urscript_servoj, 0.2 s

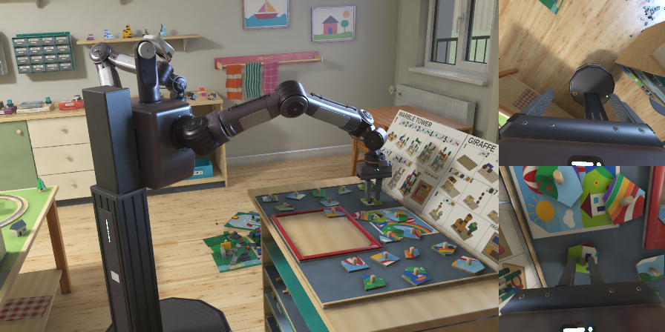R joints -56 135 6 57 -47 49 52, 518 -593 37, 0 0 -100, -79 62 0, 24. L joints 162 43 -117 142 -65 51 -172, 283 138 205, 0 0 -100, 0 -100 0, 110. Torso joints 585. Base. Camera -858 -1286 667, 70 64 -32, 67 -74 -4
servoj([-0.9753, 2.3589, 0.1098, 1.0033, -0.8285, 0.8551, 0.9159]) # right
rq_move(200) # right
servoj([2.8264, 0.7538, -2.0352, 2.4701, -1.1312, 0.8889, -3.0062]) # left
rq_move(0) # left
set_torso([0.585])
set_base([0.000, 0.000, 0.0000])

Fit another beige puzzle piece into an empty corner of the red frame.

servoj([-0.9754, 2.3534, 0.1120, 1.0087, -0.8260, 0.8468, 0.9168]) # right
rq_move(211) # right
servoj([2.8270, 0.7550, -2.0351, 2.4711, -1.1315, 0.8891, -3.0062]) # left
set_base([0.000, 0.000, 0.0002])
